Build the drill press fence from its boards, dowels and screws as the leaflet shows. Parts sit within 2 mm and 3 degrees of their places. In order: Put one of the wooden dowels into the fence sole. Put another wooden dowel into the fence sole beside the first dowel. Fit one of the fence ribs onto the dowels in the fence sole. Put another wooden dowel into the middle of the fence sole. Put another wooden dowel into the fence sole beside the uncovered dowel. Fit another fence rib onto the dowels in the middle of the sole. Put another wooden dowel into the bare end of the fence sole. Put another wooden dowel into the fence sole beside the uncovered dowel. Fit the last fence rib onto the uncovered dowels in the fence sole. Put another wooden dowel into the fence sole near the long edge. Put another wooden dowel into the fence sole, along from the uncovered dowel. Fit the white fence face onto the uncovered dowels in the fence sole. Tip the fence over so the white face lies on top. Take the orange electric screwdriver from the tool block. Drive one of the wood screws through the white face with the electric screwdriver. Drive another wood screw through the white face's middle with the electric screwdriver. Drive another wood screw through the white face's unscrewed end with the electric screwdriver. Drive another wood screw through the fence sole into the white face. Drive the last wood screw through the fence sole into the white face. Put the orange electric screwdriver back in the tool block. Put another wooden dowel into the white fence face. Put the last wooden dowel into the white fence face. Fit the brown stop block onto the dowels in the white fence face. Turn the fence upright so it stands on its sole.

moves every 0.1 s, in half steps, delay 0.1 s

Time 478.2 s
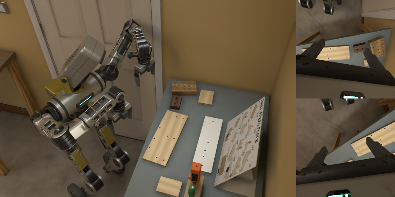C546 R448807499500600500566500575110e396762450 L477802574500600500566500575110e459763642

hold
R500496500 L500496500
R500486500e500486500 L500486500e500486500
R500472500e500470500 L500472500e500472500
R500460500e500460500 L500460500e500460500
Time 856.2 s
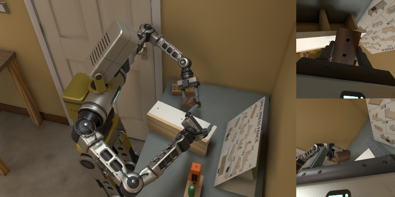C546 R549795502556511582559564451110e465787407 L539815539513559420584451478059e479762630

L524470451463510494500
L524470451463510494500e539512476
L522470452462510495500e537516475
L522470452462508495500
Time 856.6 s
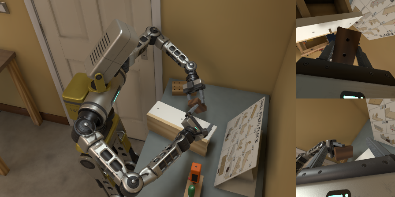C546 R549795502555511582559564451110e465787407 L544808529509536407581443486059e487764625

L523470453462508495500
L525468454465510495500
L524468456465510495500
L522470454462508495500
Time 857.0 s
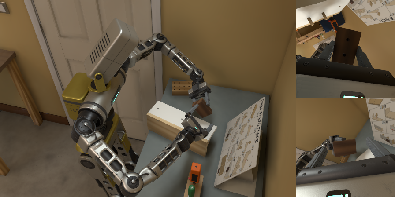C546 R549795502555511582559564451110e465787407 L550802519503509400578438497059e495771618

L521472456465508495500
L517476465471508497500
L512482476480504498500
L506490487488502499500
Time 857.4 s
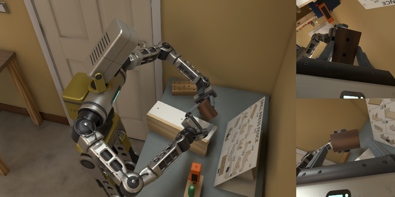C546 R549795502555511582559564451110e465787407 L554797511497485401577436507059e503779609

R500500500
hold
hold
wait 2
R511500515
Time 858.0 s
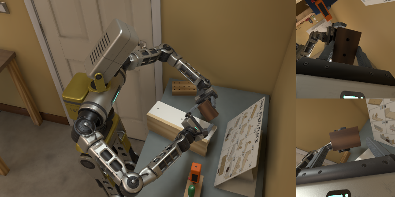C546 R549795502555511582559564451110e465787407 L554796509496482402576436509059e504781606

R524502529
R526502536
R521504532
R516504526 L500500500
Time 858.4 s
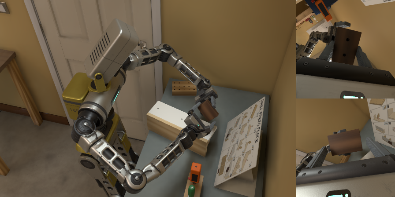C546 R553795506555511583559564452110e469787412 L554796510497482402577436509059e504781606

R512502518
R506500509
hold
R500500500
